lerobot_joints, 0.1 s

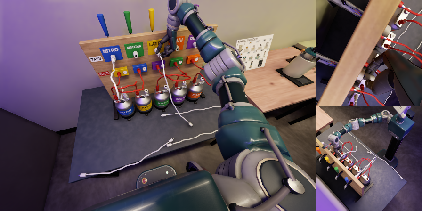R joints 83 31 -54 54 76 -106 118, 679 -193 389, 12 75 -65, -10 -65 -76, 11, tips 7 36 123, 20 60 125, 7 62 125, -10 43 56, -22 42 51. Torso joints 731. Base. Head -16 56. Camera 116 -26 720, 54 -15 -83, -28 -96 0
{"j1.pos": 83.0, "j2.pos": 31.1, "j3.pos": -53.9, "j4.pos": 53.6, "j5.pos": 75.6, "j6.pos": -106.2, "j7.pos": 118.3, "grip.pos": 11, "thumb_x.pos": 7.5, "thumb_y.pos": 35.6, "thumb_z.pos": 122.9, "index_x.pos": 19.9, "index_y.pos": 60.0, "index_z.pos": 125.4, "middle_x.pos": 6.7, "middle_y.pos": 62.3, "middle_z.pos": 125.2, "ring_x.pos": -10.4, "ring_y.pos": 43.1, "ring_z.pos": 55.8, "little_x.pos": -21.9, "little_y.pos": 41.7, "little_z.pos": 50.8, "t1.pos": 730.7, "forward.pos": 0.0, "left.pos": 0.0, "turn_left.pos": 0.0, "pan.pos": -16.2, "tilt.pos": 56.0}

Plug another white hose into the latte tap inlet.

{"j1.pos": 83.9, "j2.pos": 29.6, "j3.pos": -54.1, "j4.pos": 51.2, "j5.pos": 75.1, "j6.pos": -104.9, "j7.pos": 117.4, "grip.pos": 0, "thumb_x.pos": 19.3, "thumb_y.pos": 71.8, "thumb_z.pos": 104.5, "index_x.pos": 19.8, "index_y.pos": 39.3, "index_z.pos": 116.0, "middle_x.pos": 5.0, "middle_y.pos": 42.4, "middle_z.pos": 114.7, "ring_x.pos": -10.6, "ring_y.pos": 42.8, "ring_z.pos": 55.8, "little_x.pos": -21.2, "little_y.pos": 40.9, "little_z.pos": 51.6, "t1.pos": 730.9, "forward.pos": -0.1, "left.pos": 0.0, "turn_left.pos": 0.0, "pan.pos": -16.2, "tilt.pos": 56.0}
